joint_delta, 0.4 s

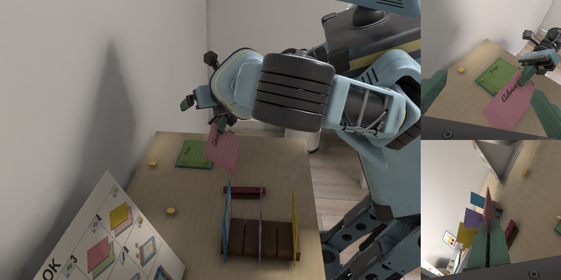R joints 64 47 -62 98 -37 46 -40, 458 -78 920, -1 99 -13, 63 -10 -77, 1. L joints -29 134 53 132 -123 23 53, 467 70 1085, 49 -65 -58, -83 -55 -7, 110. Torso joints 440. Base. Camera 270 978 1537, 17 -84 -52, -98 -19 -2

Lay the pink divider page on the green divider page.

R579499449354541602628499 L497500500500497500501500 B500500500
